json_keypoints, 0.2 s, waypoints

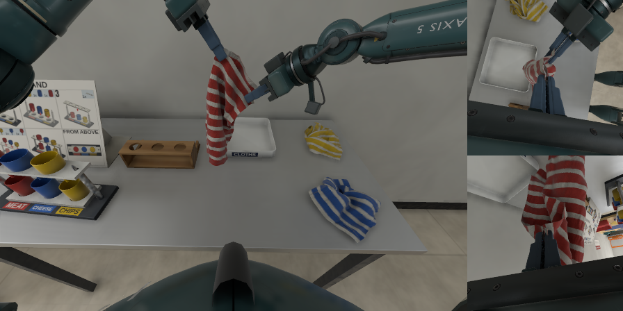R 542 -45 283, 43 65 -63, -85 53 -4, 2. L 546 28 380, 7 -53 -84, -100 0 -9, 2. Base. Head 0 43. Camera 112 0 478, 73 0 -68, 0 -100 0
{"right": {"points": [490.5, -122.4, 359.0, 551.3, -50.7, 283.6, 532.4, -39.0, 282.9]}, "left": {"points": [537.3, 91.8, 481.8, 534.9, 28.2, 379.5, 556.8, 28.1, 381.4]}, "base": [0.0, 0.0, 0.000], "head": [-0.001, 0.750]}

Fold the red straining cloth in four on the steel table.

{"right": {"points": [484.0, -118.9, 349.9, 548.6, -44.3, 280.7, 530.3, -32.0, 280.5]}, "left": {"points": [536.7, 88.8, 487.4, 534.0, 28.7, 383.0, 554.0, 28.8, 384.4]}}
